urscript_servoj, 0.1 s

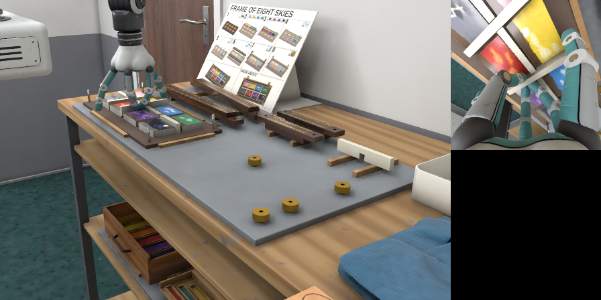R joints -32 37 120 -1 22 125, 439 238 54, 3 1 -100, -2 -100 -1, 8, tips 0 -12 146, 89 -29 145, 7 9 146, -7 10 146, -88 -29 145. Torso joints 776. Base. Camera -13 -855 369, 51 78 -36, 83 -55 0
servoj([-0.5634, 0.6422, 2.0904, -0.0188, 0.3801, 2.1758])
rq_move(242)
set_thumb([0.000, -0.012, 0.146])
set_index([0.089, -0.029, 0.145])
set_middle([0.007, 0.009, 0.146])
set_ring([-0.007, 0.010, 0.146])
set_little([-0.088, -0.029, 0.145])
set_torso([0.776])
set_base([0.000, 0.000, 0.0000])

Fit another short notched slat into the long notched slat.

servoj([-0.5627, 0.6478, 2.0891, -0.0189, 0.3758, 2.1751])
rq_move(255)
set_thumb([0.000, 0.000, 0.139])
set_middle([0.003, -0.001, 0.139])
set_ring([-0.004, 0.000, 0.141])
set_little([-0.089, -0.029, 0.145])
